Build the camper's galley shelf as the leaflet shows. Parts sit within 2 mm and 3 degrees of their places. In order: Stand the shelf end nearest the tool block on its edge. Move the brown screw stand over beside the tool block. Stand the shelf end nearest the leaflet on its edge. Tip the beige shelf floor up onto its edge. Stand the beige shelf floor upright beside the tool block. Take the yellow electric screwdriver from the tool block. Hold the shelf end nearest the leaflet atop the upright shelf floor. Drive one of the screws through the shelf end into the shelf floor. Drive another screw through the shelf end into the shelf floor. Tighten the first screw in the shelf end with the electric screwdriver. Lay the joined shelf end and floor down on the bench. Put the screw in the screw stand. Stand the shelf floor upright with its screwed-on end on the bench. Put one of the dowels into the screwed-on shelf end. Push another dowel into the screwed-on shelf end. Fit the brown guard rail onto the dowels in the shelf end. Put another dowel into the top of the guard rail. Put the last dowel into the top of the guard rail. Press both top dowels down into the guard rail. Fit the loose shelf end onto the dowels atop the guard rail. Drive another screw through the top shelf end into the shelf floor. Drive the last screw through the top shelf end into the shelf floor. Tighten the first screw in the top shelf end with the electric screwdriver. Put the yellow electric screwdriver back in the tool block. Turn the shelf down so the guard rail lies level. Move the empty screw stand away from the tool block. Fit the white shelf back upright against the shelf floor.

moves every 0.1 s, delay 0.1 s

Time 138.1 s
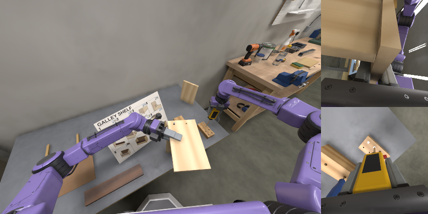C548 R588647366500600501598500481046e616569290 L524612304591500459500400499019e405616279

hold
hold
hold
hold
hold
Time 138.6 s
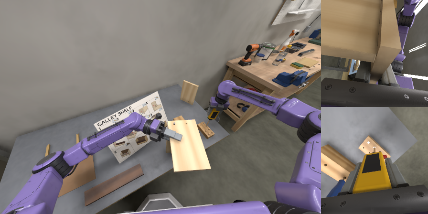C548 R588647366500600501598500481046e616569290 L524612304591500459500400499019e405616279

hold
hold
hold
hold
R500499500
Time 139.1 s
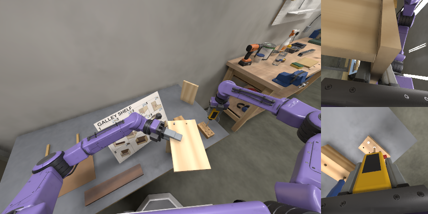C548 R588647366500600501598500481046e616569290 L524612304591500459500400499019e405616279

R500491500
R500481500
R500466501
R498455499e503487495
R492448494500502500500e504484492
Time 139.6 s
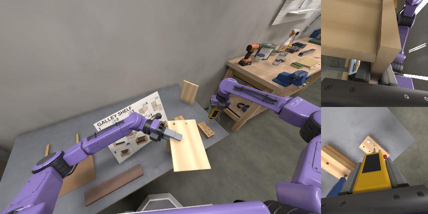C548 R588642366500600501598500481046e616567289 L524612304591500459500400499019e405616279

R484444488500504500500e504482491
R479442485500505500500
R477440483499506500500
R477440483499506500500
R477440482499506500500
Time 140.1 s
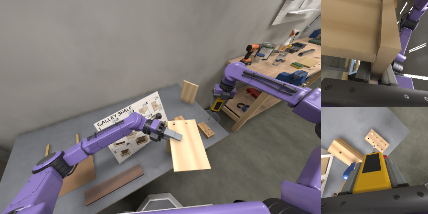C548 R582619361500600501597500476046e618559285 L524612304591500459500400499019e405616279

R477441482500506500500
R477441482500506500500e493476495
R477441482500506500500
R476441483499506500500
R477441483499506500500
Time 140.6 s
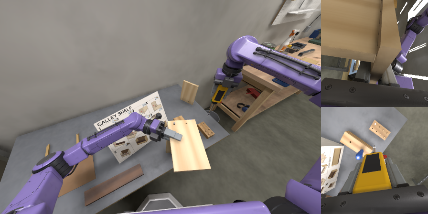C548 R572594354500600501595500467046e616548282 L524612304591500459500400499019e405616279

R476442482500506500500
R472445479500506500500
R468450475500506500500
R461460470500506499500e483473492
R456471466500506500500e484476492
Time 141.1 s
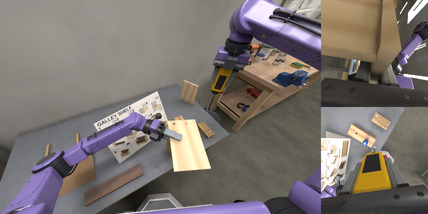C548 R561570345500600501591500459046e609535279 L524612304591500459500400499019e405616279

R451484462499506500500
R449493461499506500500
R448498460499506500500
R451500462500506500500
R466500473
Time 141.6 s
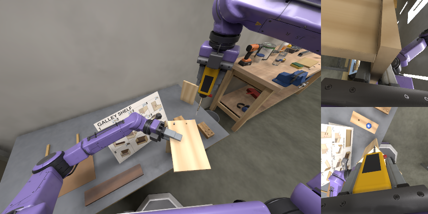C548 R541563330501600501587499451046e602525275 L524612304591500459500400499019e405616279

hold
hold
R499500500
hold
R499499500
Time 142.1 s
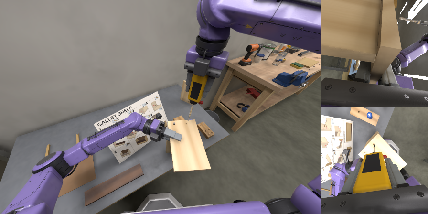C548 R532563323501600501586500448046e599522274 L524612304591500459500400499019e405616279

L500500500499499500500
L502500501499497500500
L503500501499495500500
L503500501499495500500
hold
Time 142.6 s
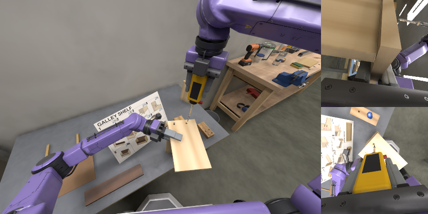C548 R532563323501600501586499448046e599522274 L525612305592500462500400499019e405616278

hold
hold
L499500500499501500500
hold
hold
